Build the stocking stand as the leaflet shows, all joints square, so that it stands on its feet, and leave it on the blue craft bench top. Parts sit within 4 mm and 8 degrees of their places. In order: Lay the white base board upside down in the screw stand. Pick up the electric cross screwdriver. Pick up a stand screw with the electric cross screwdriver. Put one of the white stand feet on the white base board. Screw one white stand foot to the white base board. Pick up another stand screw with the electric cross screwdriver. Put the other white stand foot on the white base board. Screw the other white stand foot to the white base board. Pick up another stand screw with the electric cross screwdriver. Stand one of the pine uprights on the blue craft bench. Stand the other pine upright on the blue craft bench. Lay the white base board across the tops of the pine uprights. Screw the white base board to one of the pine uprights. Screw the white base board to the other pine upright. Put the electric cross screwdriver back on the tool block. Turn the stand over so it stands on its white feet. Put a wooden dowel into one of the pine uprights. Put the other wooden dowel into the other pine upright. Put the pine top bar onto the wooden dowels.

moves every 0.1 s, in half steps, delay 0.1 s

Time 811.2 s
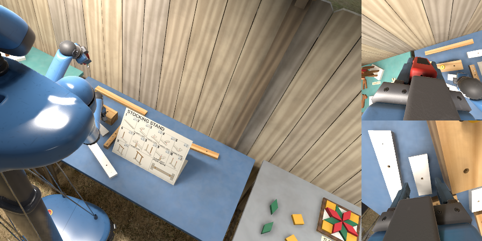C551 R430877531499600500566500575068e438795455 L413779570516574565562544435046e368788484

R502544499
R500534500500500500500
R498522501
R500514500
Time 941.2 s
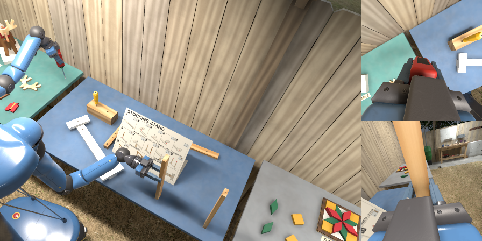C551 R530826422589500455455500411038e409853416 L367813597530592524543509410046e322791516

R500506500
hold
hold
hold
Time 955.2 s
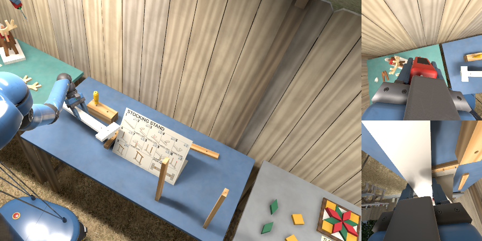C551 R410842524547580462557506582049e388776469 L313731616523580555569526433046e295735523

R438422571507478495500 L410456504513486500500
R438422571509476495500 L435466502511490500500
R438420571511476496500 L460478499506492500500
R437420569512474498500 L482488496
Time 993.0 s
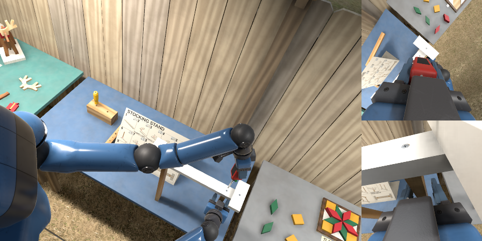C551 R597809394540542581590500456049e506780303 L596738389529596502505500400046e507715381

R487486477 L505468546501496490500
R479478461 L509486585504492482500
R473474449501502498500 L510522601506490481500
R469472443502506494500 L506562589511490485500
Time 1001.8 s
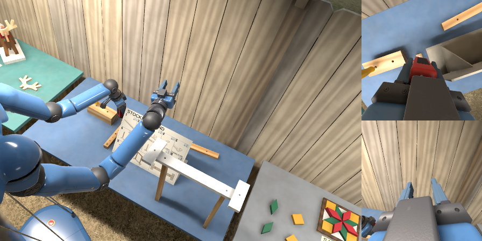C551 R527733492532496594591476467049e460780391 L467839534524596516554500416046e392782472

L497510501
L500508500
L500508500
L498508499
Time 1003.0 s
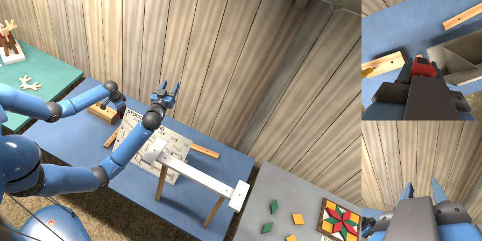C551 R527733492532496594591476467049e460780391 L467841534525596516554500416046e392782472

L498492499
L500478500
L500462500
L498454499
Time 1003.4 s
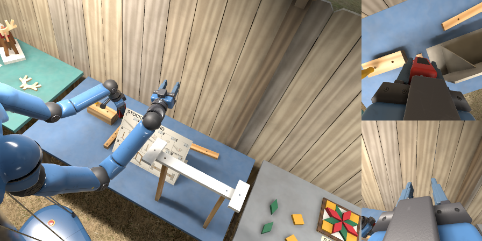C551 R527733492532496594591476467049e460780391 L467838534524596516554500416046e392782472

L498456499
L498468499
L500480500
hold
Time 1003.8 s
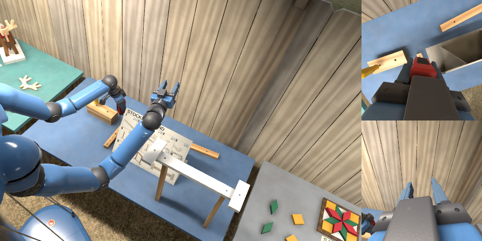C551 R527733492532496594591476467049e460780391 L466831534524596516554500416046e392782472

L500496500
hold
hold
hold
hold
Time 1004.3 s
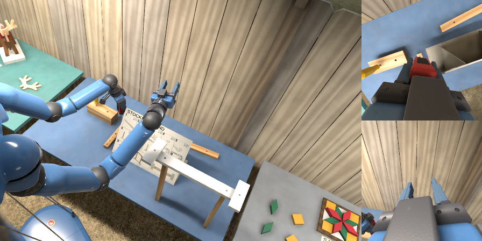C551 R527733492532496594591476467049e460780391 L467831534524596516554500416046e392782472

R490510493506502502500 L502472504
R478526490511504502500 L509446516502498501500
R458548484514502505500 L521420533503492502500
R441566477513500506500 L532404546503490502500
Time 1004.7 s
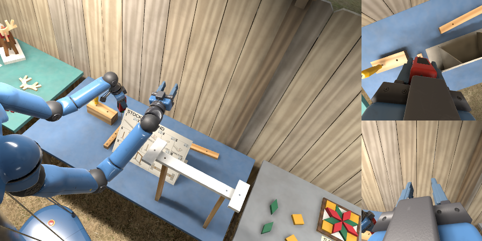C551 R524737491534491594591479465049e453785386 L468823536524596517555501417046e396778475

R431578470507498507500 L539394546505490503500
R424582470503496507500 L541392540506490502500
R422584469500494507500 L542390531507492500500
R420584468494490508500 L542388524508494498500
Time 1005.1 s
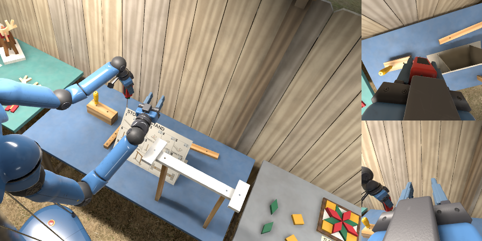C551 R508755485533489594593486466049e438795373 L477801546520595522562505421046e407763484

R418580464491488506500 L544388517509494497500
R416578460491488506500 L547388510511494495500
R415578457488486507500 L548386501509498494500
R417576456486484507500 L551388493509500494500
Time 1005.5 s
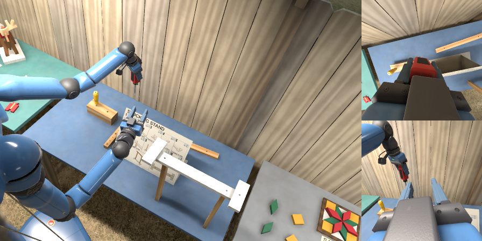C551 R490773476525497597596489474049e425799359 L487777550522593529565509424046e417749486

R417572451486482507500 L551390486510500492500
R417570444487480505500 L552390477510502492500
R420568436487480505500 L551392471508502491500
R426564431487480508500 L552394463509504490500
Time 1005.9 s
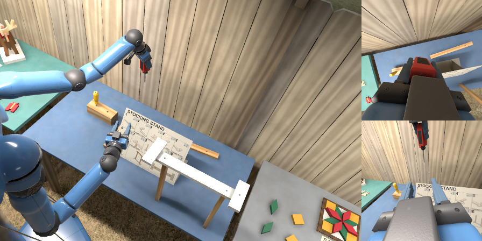C551 R472790465512509599599492489049e413799345 L499753546527590536565510425046e425734485

R446560420490482508500 L552398455509506490500
R474554413494486508500 L554400449509506490500
R529538421502498508500 L554406442508508488500
R581520434507512504500 L552410434508510488500
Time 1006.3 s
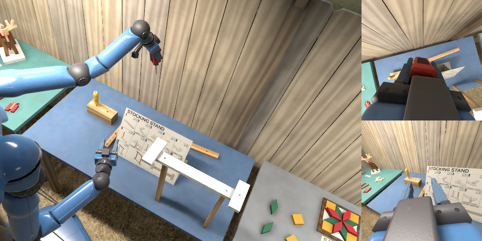C551 R463802447500515599600498500049e401797339 L510731536535585540563511423046e431722479

R609508446509522501500 L553416429507512490500
R619502452510526500500 L552420424507512490500
R619498452508526498500 L549426417505512489500
R618494447507526500500 L545430408505514489500
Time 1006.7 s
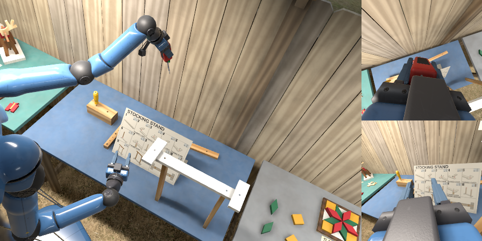C551 R486804436516508598599500484049e405798346 L522713520545579541556510418046e436713470

R617490441507528497500 L543436401504516491500
R612490438507528497500 L539442396503516492500
R606490436506528499500 L537454392500518493500
R597488438504526498500 L535464388499518494500
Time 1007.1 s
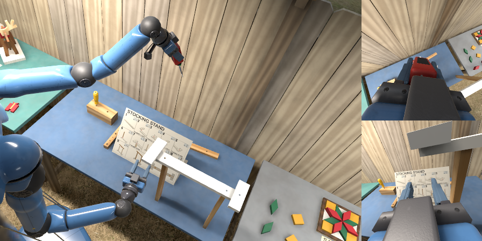C551 R510803423534503594594500466049e413799351 L532700498555575537547509412046e440706459

R571490452504518498500 L530476385499518497500
R543494469503512499500 L523486383498520499500
R520496485 L517502381496520502500
L511514380496520507500
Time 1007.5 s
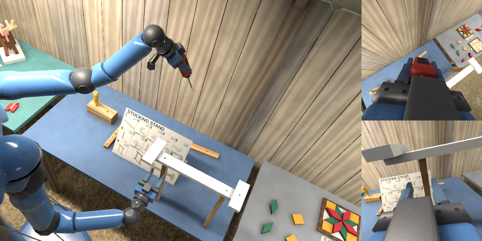C551 R524801414545500589589500455049e418799352 L538696473561575527534507406046e442704447

L503530381494520513500
L497542387493518514500
L490556394492516519500
L482568398492516523500
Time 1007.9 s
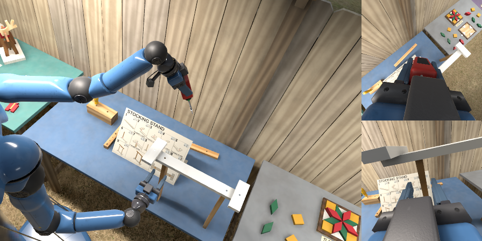C551 R524801414546500589589500454049e418799352 L539705447556581515519505402046e443706436

L472576409491516528500
L466582419491514530500
L463582437494510530500
L464574454495508525500
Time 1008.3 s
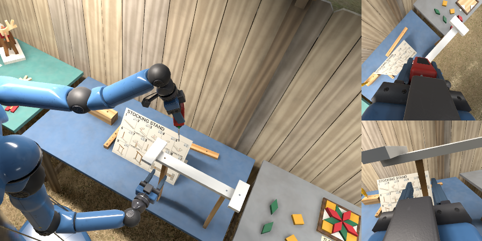C551 R524801414546500589589500454049e418799352 L533722427538592504508501400046e443711429

L476556474497506515500
L490536493
L497522501
L499512502
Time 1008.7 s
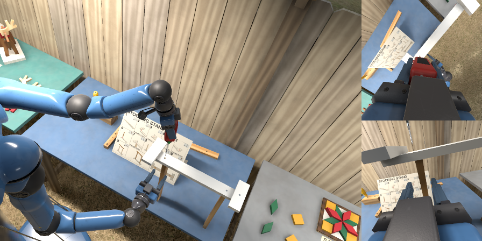C551 R524801414546500589589500454049e418799352 L529734423529596502504501400046e442717428

L497504501
hold
L498496499
hold
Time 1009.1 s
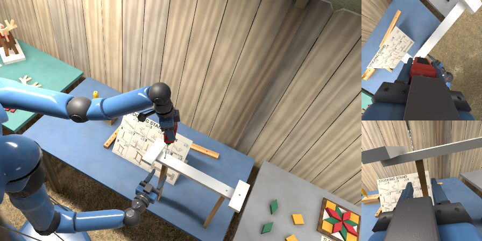C551 R524801414546500589589500454049e418799352 L529736423530596502504500400046e442718428

hold
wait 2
R501500498
hold
hold
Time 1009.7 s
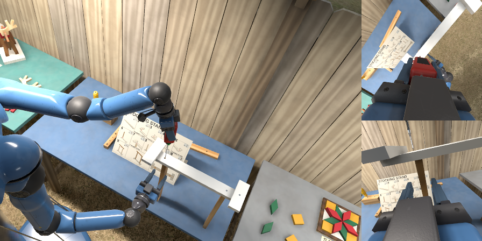C551 R524801414546500589589500454049e418799352 L529736423530596502504501400046e442718428

hold
R504498508 L497498501
R509498516500502500500 L497500501
R515498527501504498500 L497504501
R520498538501504498500 L497506501
